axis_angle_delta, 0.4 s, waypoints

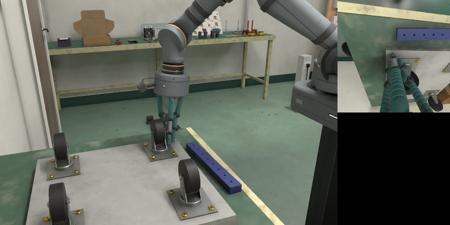R 533 -123 826, 10 4 -99, -73 68 -5, 19. Base. Camera 754 651 1215, -26 -90 -36, -96 29 -2

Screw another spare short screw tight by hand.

position: 0.4 -0.3 -0.1; rotation: 0.01 -0.01 1.00 29.3
base: 0.0 0.0 0.0
